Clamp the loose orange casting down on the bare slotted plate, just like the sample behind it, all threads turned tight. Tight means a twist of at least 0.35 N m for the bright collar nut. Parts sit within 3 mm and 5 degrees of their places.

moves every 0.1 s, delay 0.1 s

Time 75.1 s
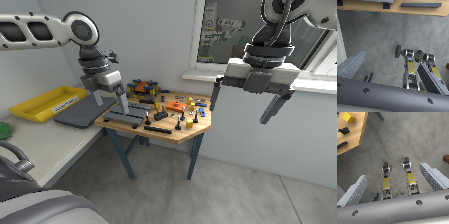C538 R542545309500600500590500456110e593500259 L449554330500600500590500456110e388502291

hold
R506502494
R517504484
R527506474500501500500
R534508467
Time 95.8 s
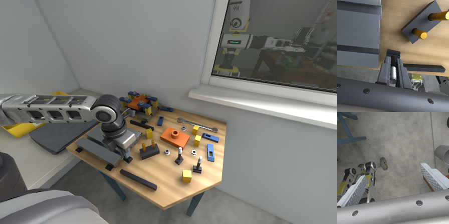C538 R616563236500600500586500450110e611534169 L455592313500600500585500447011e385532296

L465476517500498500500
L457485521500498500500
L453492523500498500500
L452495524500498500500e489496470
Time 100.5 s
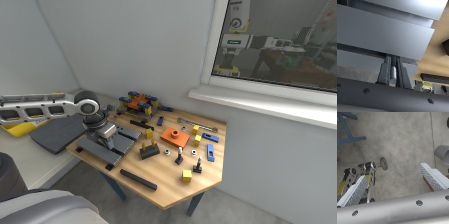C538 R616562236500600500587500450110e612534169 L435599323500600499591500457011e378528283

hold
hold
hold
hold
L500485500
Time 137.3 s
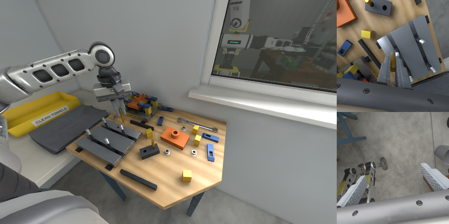C538 R616562236500600500587500450110e611534169 L446568344500600499406500467011e389529302

L464512531501518500500
L470528526501516501500
L478539519501512501500
L487540511501507500500
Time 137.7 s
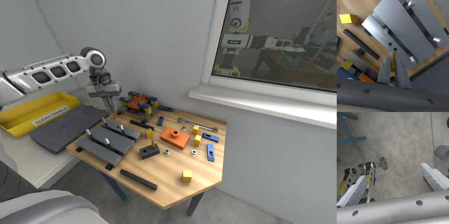C538 R616562236500600500587500450110e612534169 L433578355500600499401500489011e388531300

L494533505
L499519501500501500500
hold
hold
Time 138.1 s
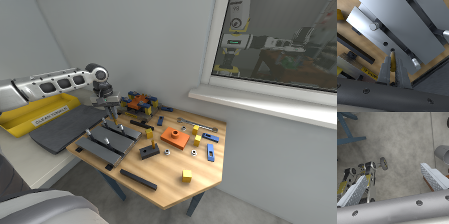C538 R616562236500600500586500450110e611534169 L431587356500600500400500492011e387532299

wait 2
L500504500
L500509499
L500512499
L500513500
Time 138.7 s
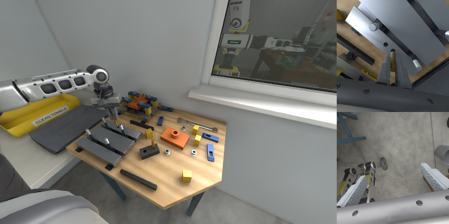C538 R616562236500600500587500450110e612534169 L431590356500600500400500492011e387532299

L500514500
L500514500e500499501
L500511500e500499501
L500506500e501500502
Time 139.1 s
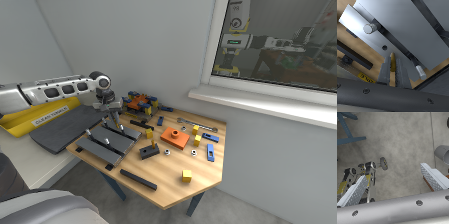C538 R616563236500600500587500450110e611534169 L431596356500600500400500492011e388533300

Le500500501
hold
L500500500
hold
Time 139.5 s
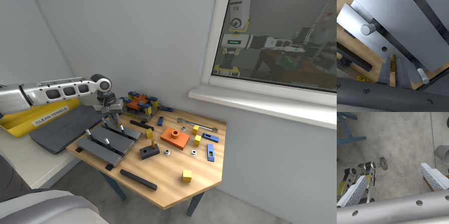C538 R616563236500600500586500450110e611534169 L431597356500600500400500492011e388532300

L500501500500500500513
hold
hold
hold
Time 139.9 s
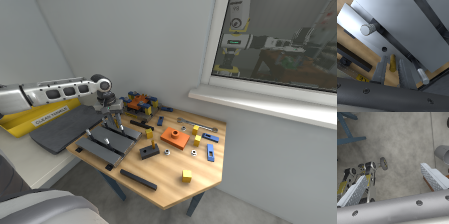C538 R616563236500600500587500450110e611534169 L431597356500600500400500492024e388532300

hold
hold
hold
L500484500
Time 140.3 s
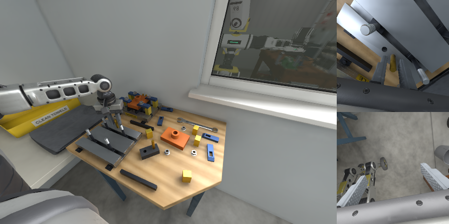C538 R616563236500600500587500450110e611534169 L431597356500600500400500492024e388532300

L502469499
L511463493500496500500
L522466487500491500504
L533477480500487500500
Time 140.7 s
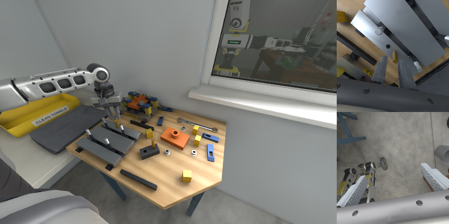C538 R616563236500600500587500450110e612534169 L436583353500600500401500486028e388531300

L541490475499483500500
L545499472499482500500
L546505472500481500500e514500518
L546508472500481500500e517500520
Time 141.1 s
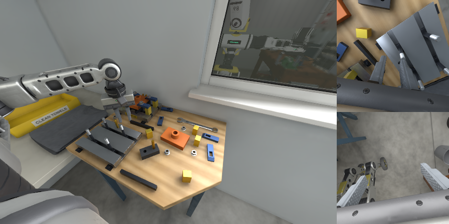C538 R616563236500600500587500450110e611534169 L455581341500600500408500461028e392531306

L546509472500481500500e521503522
L545511472500481500500e526504524
L543511474500482499500
L537509478500485499500
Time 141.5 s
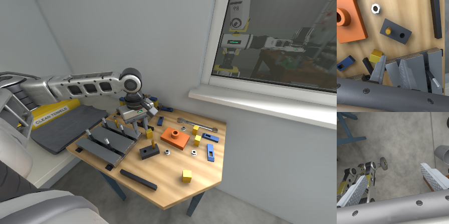C538 R616563236500600500587500450110e611534169 L474586330500600501422500437028e403532316

L528506483499488500500
L515503490499493500500
hold
L500500500
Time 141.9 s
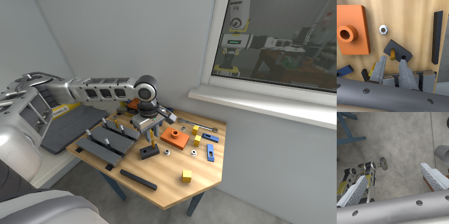C538 R616563236500600500587500450110e611534169 L482588325500600500430499429028e410534320

hold
L500502501
L499511501
L498520501
